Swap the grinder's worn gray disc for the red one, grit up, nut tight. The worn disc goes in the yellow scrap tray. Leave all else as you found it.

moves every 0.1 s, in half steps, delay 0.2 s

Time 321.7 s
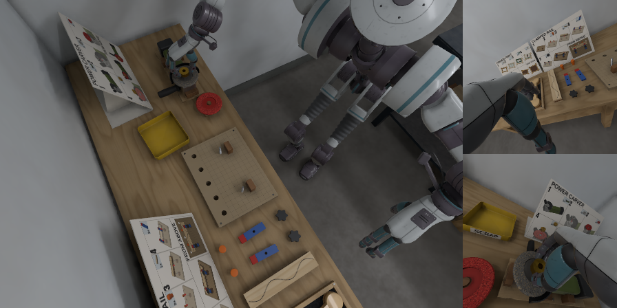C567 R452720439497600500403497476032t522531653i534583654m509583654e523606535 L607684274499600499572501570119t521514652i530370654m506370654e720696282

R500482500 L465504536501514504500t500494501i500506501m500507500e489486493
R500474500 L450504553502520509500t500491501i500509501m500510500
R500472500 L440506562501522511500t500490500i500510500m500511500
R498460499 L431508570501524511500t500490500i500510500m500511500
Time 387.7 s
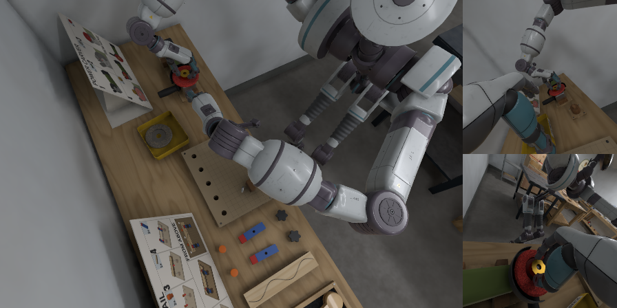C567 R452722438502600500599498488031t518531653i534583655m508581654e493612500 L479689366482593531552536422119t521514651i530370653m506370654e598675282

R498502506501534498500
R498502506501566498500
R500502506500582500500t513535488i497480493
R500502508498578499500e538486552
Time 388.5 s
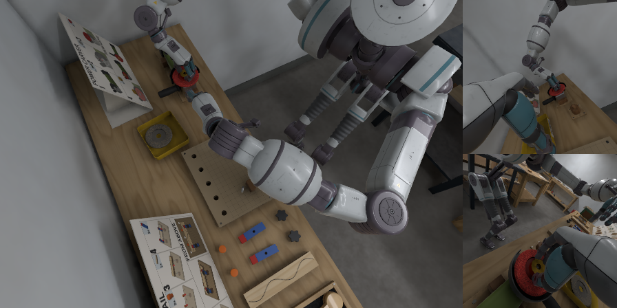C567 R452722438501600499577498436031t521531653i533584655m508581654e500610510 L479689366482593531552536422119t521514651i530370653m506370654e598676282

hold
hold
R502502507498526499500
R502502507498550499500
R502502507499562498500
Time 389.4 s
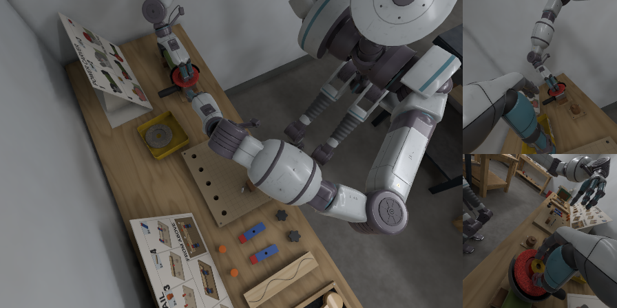C567 R452722438501600499547499412031t521531653i533585655m508581654e507605515 L479689366482593531552536422119t521514651i530370653m506370654e598676282

hold
hold
hold
hold
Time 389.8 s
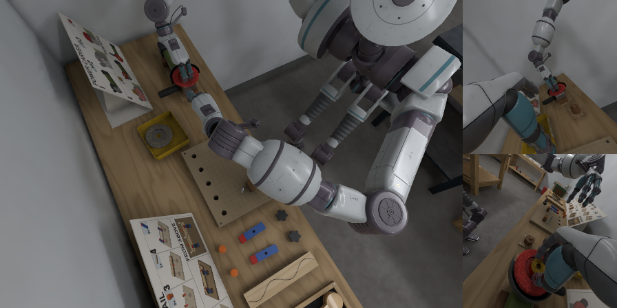C567 R452722438500600499544499410031t521531653i533585655m508581654e508604516 L479689366482593531552536422119t521514651i530370653m506370654e598676282

R503502503498540499500
R505502504498572499500
R505502505498560499500
hold
hold
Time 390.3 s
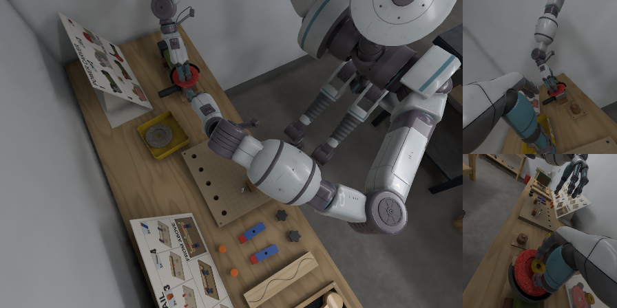C567 R452722438500600499516499401031t519531653i533584655m508582654e513600517 L479689366482593531552536422119t521514651i530370653m506370654e598676282

hold
hold
hold
Rt512528492i498483495m500486495
Rt505511498i499493498m500495498
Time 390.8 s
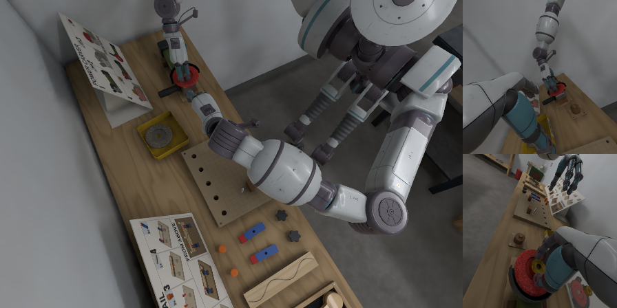C567 R452722438500600499513499401031t518531652i534584655m509582654e514599517 L479689366482593531552536422119t521514651i530370653m506370654e598675282

Rt500499500i500501500m499500500
Rm500501500
R501502502498504499500t501499500i500501500
Rt501499500m500500499
Rt502497500i499502500m500502500
Rt503493501i499506500m500506500
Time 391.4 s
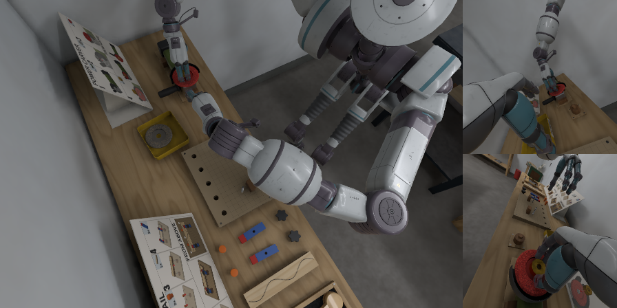C567 R452722439500600498512498401035t516530652i534586655m508584655e515599518 L479689366482593531552536422119t521514651i530370653m506370654e598675282

Rt505489501i499510500m500511500
Rt506488501i500507500m501508500
Rt507489501i501502500m501504500
hold
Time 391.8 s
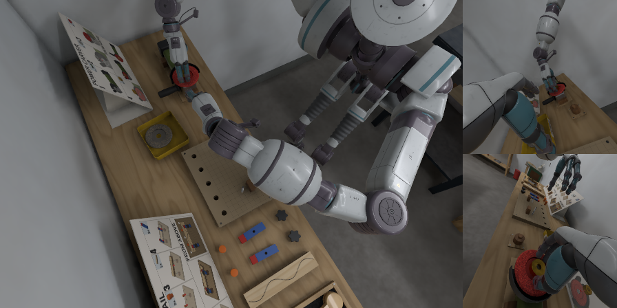C567 R452722439500600498511498401048t519525653i533594655m508593655e515599518 L479689366482593531552536422119t521514651i530370653m506370654e598675282

Rt503495501i501500500m500501500
R500494500t502492500i500504500m500504500
R500484500t502489500i500508500m500508500
R500474500t499493500i499508500m500508500
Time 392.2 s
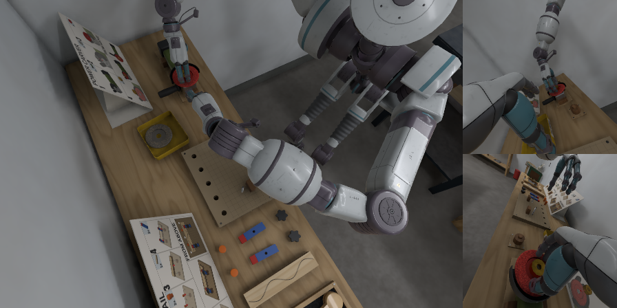C567 R452722439500600498511498401057t523517653i534595655m509595655e515599518 L479689366482593531552536422119t521514651i530370653m506370654e598675282

R500470500t497503500i500502500m500502500
R500464500t497503500i500502500m500502500
R500456500t498499500i500505500m500505500
R499442504t499493500i500509500m500509500
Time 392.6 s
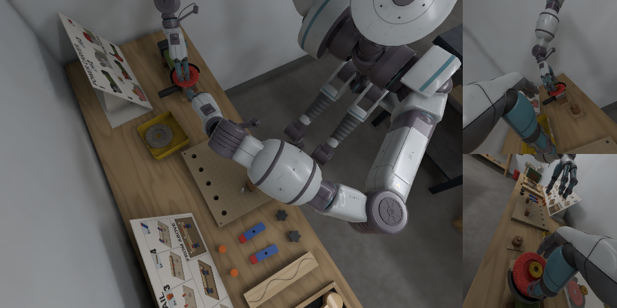C567 R452717439500600498511498401070t522511653i534602655m509602655e517596518 L479689366482593531552536422119t521514651i530370653m506370654e598675282

R496432507t500490500i500511500m500511500e531488517
R489428518t500491500i500509500m500509500e531498531
R483432531e526510542
R479440540e522508533
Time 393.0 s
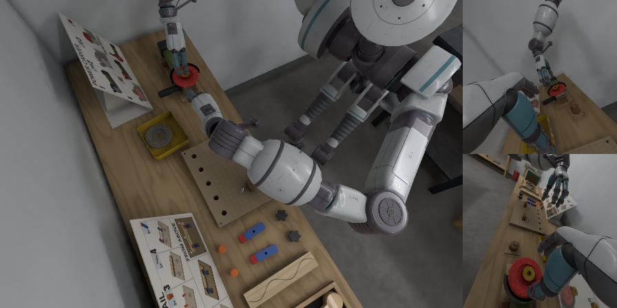C567 R452706439500600498511498401084t521506653i534610655m509610655e523592518 L479689366482593531552536422119t521514651i530370653m506370654e598676282

R479450540
R481464532
R485472523
R492484514
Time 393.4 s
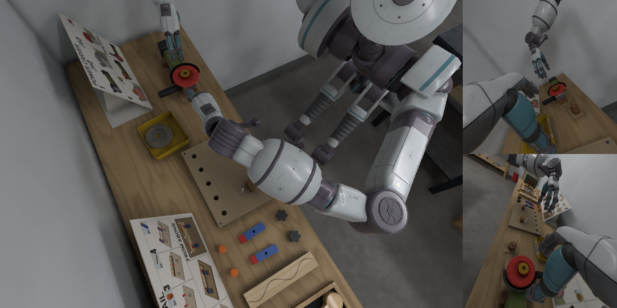C567 R448692447500600497511497401095t521500653i534615655m509615655e528594525 L479689366482593531552536422119t521514651i530370653m506370654e598676282

hold
hold
hold
hold
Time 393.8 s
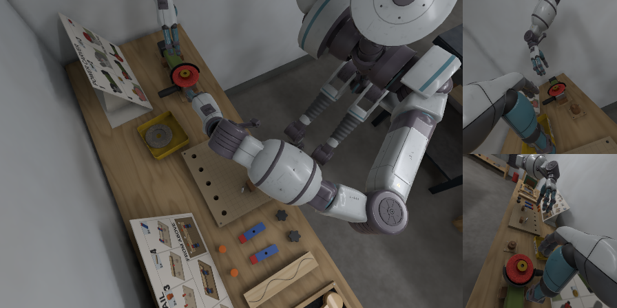C567 R446690450500600498511498401095t521500653i534615655m509615655e529593526 L479689366482593531552536422119t521514651i530370653m506370654e598675282

hold
hold
hold
hold
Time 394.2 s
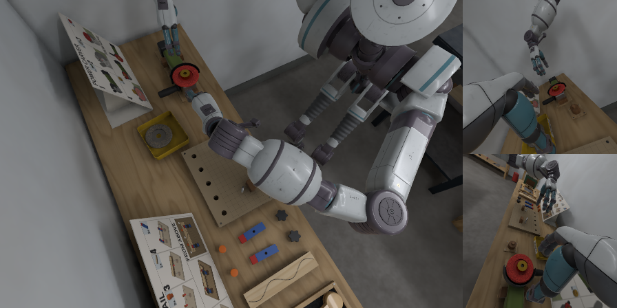C567 R446690450500600498510498401095t521500653i534615655m509615655e529593526 L479689366482593531552536422119t521514651i530370653m506370654e598675282

hold
hold
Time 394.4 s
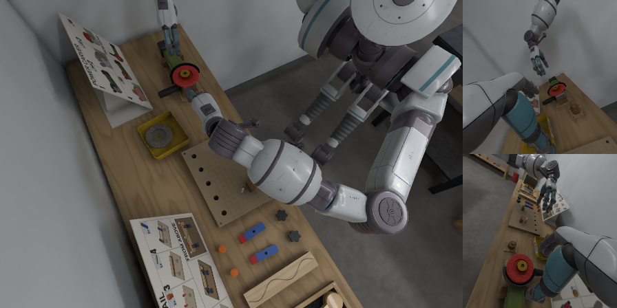C567 R446690450500600498510498401095t521500653i534615655m509615655e529593526 L479689366482593531552536422119t521514651i530370653m506370654e598675282

hold
hold
hold
hold
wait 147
done
